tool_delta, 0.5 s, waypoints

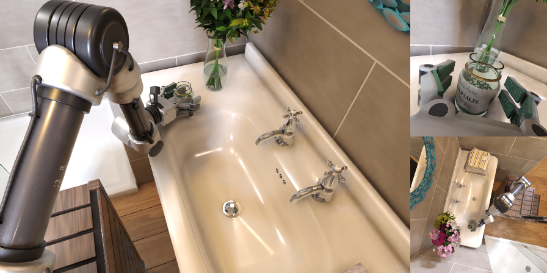R -62 641 725, 61 17 77, 79 1 -62, 99. Camera 1522, 1 76 65, 100 -1 0

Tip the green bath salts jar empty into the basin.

R503501499500501500454
